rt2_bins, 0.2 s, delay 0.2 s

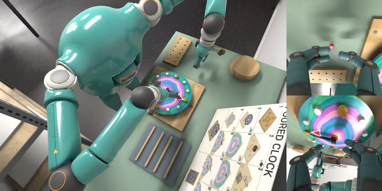R 335 38 945, -10 58 -81, -92 -36 -15, 54, tips 0 -39 145, 12 34 147, -12 30 146. L 352 286 890, -1 -1 -100, 16 -99 0, 19, tips 0 19 129, 12 -17 131, -12 -17 130. Base. Camera 531 -219 1594, -35 25 -90, 74 67 -10

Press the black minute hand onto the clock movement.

0 127 131 129 113 117 145 174 128 130 128 128 126 128 128 126 128 128 128 124 128 128 128 216 128 128 128 128 128 128 128 128 128 128 128 128
